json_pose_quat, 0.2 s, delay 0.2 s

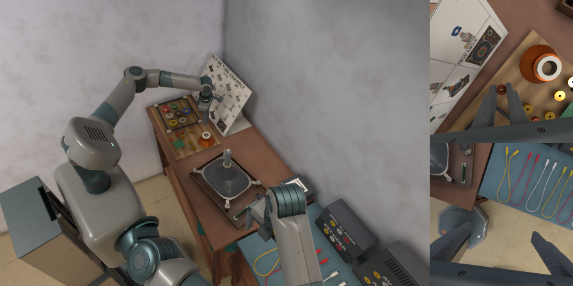R 348 -399 380, 0 0 -100, 0 -100 0, 128. L 707 353 67, 0 0 -100, -81 -58 0, 20. Base. Camera 54 -508 1144, 42 50 -76, 78 -63 2
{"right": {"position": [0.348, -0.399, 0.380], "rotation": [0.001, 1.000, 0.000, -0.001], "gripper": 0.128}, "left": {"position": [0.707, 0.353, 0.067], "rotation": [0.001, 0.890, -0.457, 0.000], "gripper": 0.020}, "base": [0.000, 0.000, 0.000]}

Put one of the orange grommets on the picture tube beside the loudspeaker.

{"right": {"position": [0.348, -0.400, 0.379], "rotation": [0.000, 1.000, -0.001, -0.001]}, "left": {"position": [0.711, 0.252, 0.115], "rotation": [0.001, 0.890, -0.457, -0.002], "gripper": 0.012}}
